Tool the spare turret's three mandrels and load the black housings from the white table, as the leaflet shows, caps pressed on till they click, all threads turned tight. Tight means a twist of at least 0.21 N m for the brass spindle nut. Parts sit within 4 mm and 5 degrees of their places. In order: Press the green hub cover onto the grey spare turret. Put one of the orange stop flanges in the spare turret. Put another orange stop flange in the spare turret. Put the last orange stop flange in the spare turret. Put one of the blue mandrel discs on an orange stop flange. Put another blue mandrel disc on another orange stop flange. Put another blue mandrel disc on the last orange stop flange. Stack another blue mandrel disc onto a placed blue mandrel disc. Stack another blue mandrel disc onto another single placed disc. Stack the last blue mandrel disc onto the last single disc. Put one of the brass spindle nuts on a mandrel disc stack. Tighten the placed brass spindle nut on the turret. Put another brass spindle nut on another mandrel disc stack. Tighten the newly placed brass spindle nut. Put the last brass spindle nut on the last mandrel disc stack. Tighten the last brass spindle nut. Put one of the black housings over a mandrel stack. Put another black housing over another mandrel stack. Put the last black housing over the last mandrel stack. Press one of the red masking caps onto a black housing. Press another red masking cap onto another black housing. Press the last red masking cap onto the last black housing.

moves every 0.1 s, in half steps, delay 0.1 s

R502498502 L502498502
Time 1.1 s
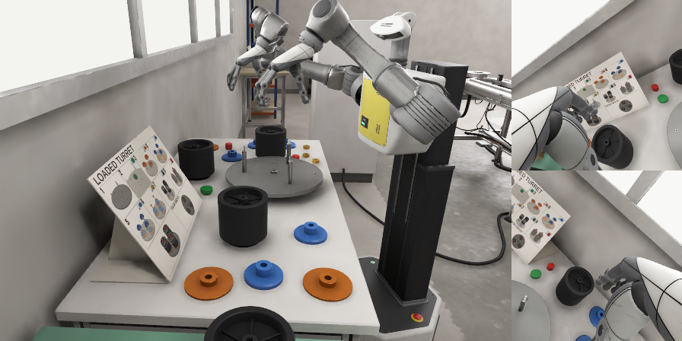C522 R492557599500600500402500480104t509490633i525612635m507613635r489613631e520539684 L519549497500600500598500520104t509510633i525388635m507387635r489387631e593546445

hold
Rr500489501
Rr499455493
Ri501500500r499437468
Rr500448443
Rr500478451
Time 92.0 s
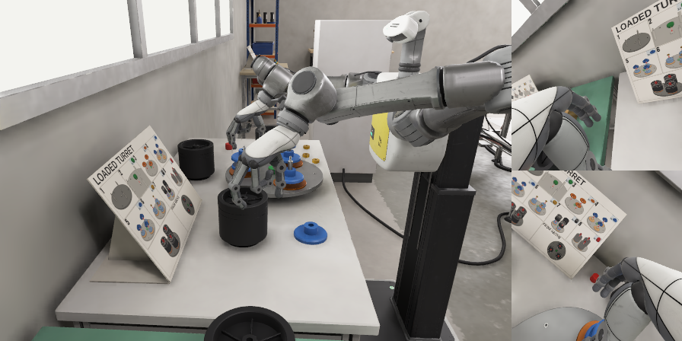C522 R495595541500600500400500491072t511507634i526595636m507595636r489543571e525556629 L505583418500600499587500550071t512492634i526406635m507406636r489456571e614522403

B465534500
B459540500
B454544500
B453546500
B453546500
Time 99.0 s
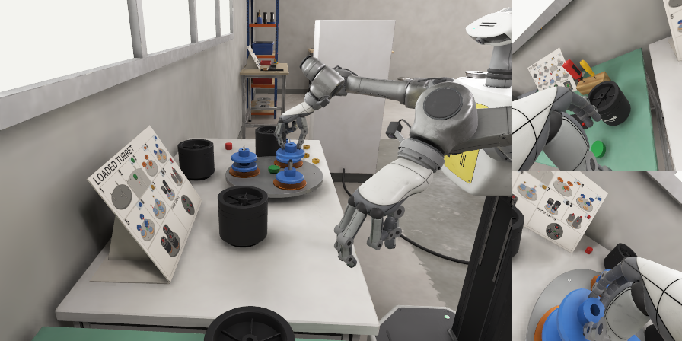C522 R529598541499600500402499521031t515526634i526574635m506573635r489547560e580557619 L546583374500600500587500550071t512492634i526406635m507406636r489456571e654522360

R502556502t502536487
R502548502t502536487
R504532502t502536487
Rt502536487
Rt502536487
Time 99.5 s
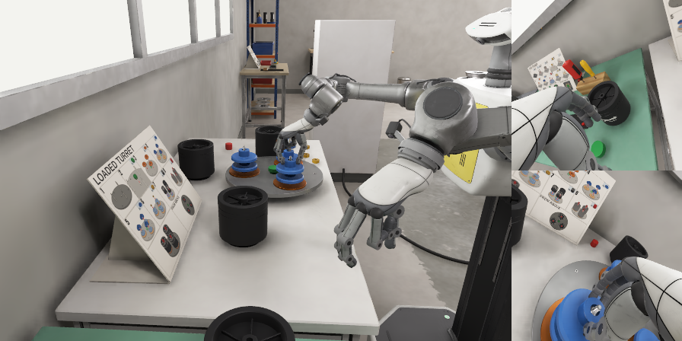C522 R529609541499600500402499521031t515526634i526574635m506573635r489547560e580563619 L546583374500600500587500550071t512492634i526406635m507406636r489456571e654522360

Rt502536487
Rt502536487
R502500502t500519495i498490497m500492497
R502496502t500501500i500500501m500499500
R502494502t500499500i500501500m500501500
R502492502
R502474502t500500499i500501499m500501499
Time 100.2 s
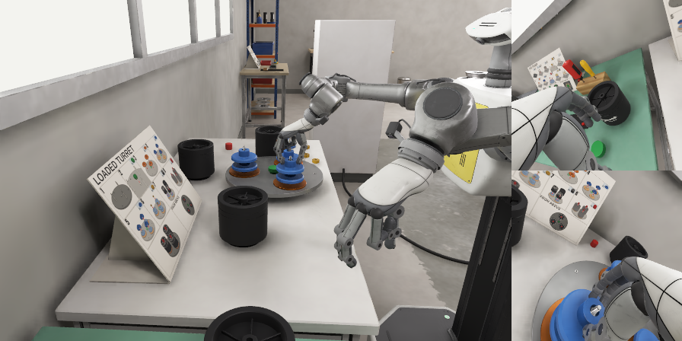C522 R529608541499600500402499521035t514523634i526576636m506574636r489547560e580562619 L546583374500600500587500550071t512492634i526406635m507406636r489456571e654522360

R502448502m500501500
R503434518500504500500t499496500i500505500m500504500
R506438550500510500500t499494500i500508500m500508500r500498505
R506458582500516500500t499492500i500510500m501510500r500497507e536482546
R507484604500520500500t499492500i499510500m501511500r500497507
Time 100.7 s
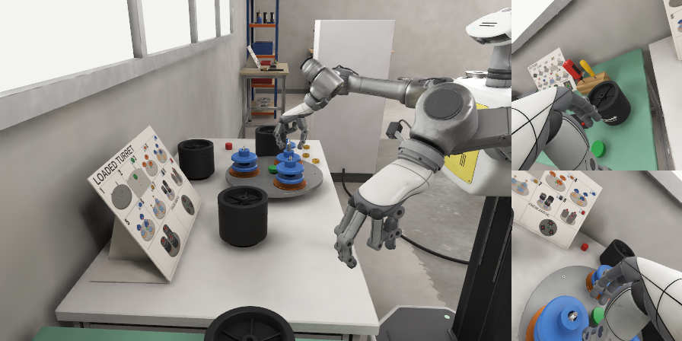C522 R529595550499600500404499527049t513518633i526584635m506582635r489544565e584555625 L546583374500600500587500550071t512492634i526406635m507406636r489456571e654522360

R507502612500520500500t498491500i499510500m501511500r500499506
R506506614500522500500t499491500i500508500m500509500
R506508614500522500500i500504500
R506508614500522500500r500500501
R506506616500522500500
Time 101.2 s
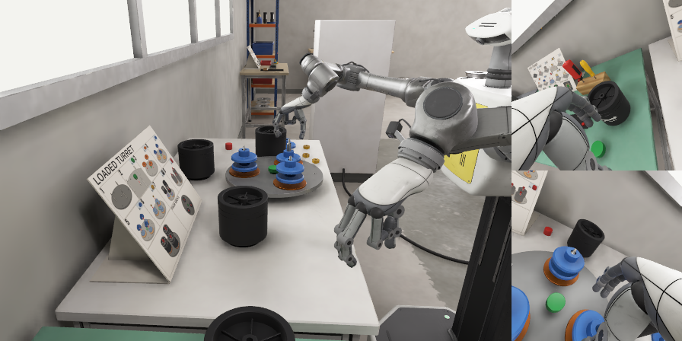C522 R531596579499600500411499545071t511507633i526594635m507594635r489543571e602554641 L546583374500600500587500550071t512492634i526406635m507406636r489456571e654522360

R506506616500522498500
R508508615500522498500
R509508613502522500500
R506506614502522500500
R506506614500522500500
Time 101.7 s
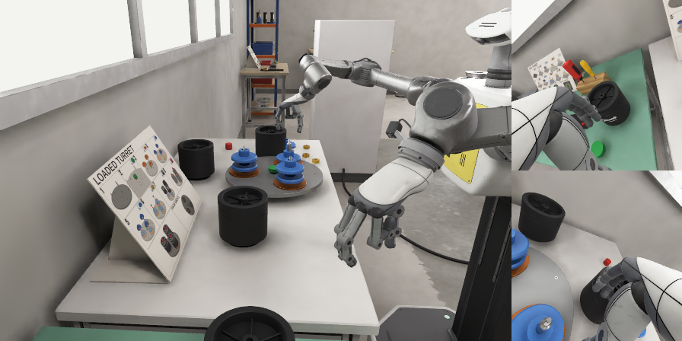C522 R532599609500600500421500562072t511507633i526594635m507595635r489543571e619551651 L546583374500600500587500550071t512492634i526406635m507406636r489456571e654522360

R506506614500522500500
R506506614502522500500
R507506612502522500500
R507506612500522502500
R507506612500522502500
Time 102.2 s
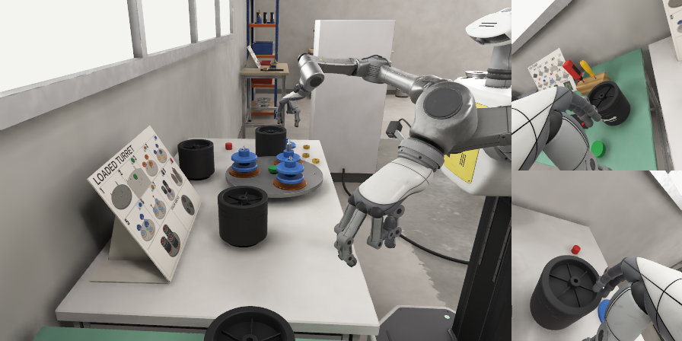C522 R533601639500600499435501576072t511507633i526594635m507595635r489543571e631548656 L546583374500600500587500550071t512492634i526406635m507406636r489456571e654522359

R509506613502522500500
R508508615502522500500
R507510612502522500500
R507526602502520500500
R506552586502516502500
